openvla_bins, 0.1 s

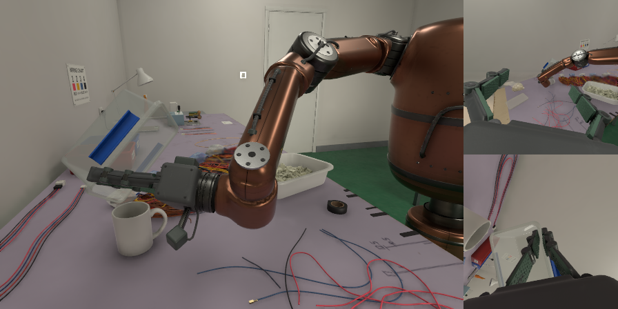R -227 40 460, -98 -11 18, -13 -36 -92, 9. L 506 -176 207, -97 1 24, 24 11 96, 138. Camera 373, -1 -96 -29

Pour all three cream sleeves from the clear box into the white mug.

126 126 129 125 130 123 0 128 128 128 128 128 128 255
